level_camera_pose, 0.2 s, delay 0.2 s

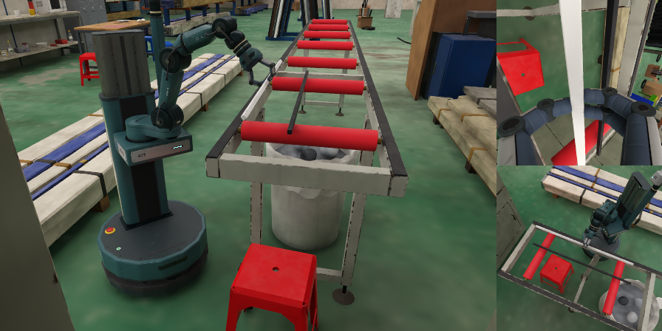R 69 292 1182, 64 74 -21, 73 -67 -15, 7, tips 0 -13 107, 10 9 109, -10 9 109. Camera 1320, 0 45 89, 100 0 0
R517573545564574479573433485007t500500500i500500500m500500500

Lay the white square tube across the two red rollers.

R529581550564574479572433485000t500517486i500486491m500486491
